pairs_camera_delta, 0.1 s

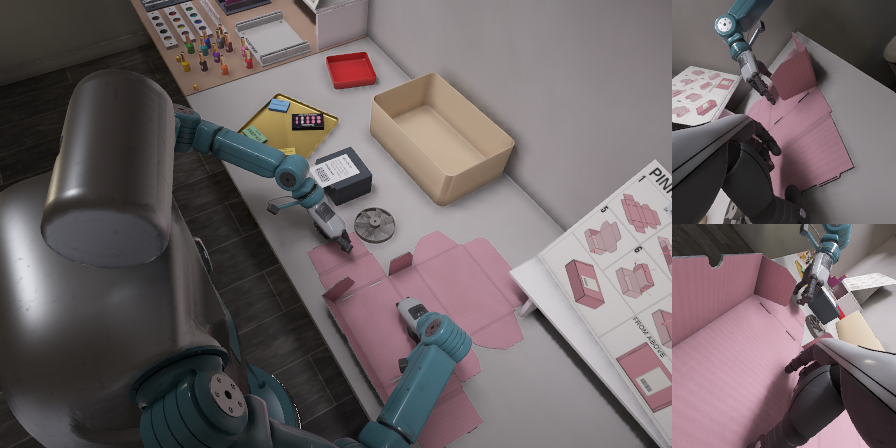R 168 234 1082, 11 52 85, -36 -77 52, 68, tips 16 -12 122, 16 99 125, 6 43 74. L 1 51 1209, 19 56 81, -71 -49 51, 29, tips 16 -17 107, 16 -77 108, 6 -44 74. Base. Camera 1030, 1 -58 -81

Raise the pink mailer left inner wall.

R: position x=-2 y=+14 z=+12 rotation rx=-1.3 ry=-0.2 rz=+0.2 grip=-15 thumb thumb_x=+3 thumb_y=+4 thumb_z=+1 index index_x=+2 index_y=-10 index_z=+2 middle middle_x=+0 middle_y=+1 middle_z=+0 | L: position x=-5 y=+4 z=+17 rotation rx=+0.2 ry=+0.1 rz=-0.1 grip=+1 thumb thumb_x=+0 thumb_y=+0 thumb_z=+0 index index_x=+0 index_y=+0 index_z=+0 middle middle_x=+0 middle_y=+0 middle_z=+0
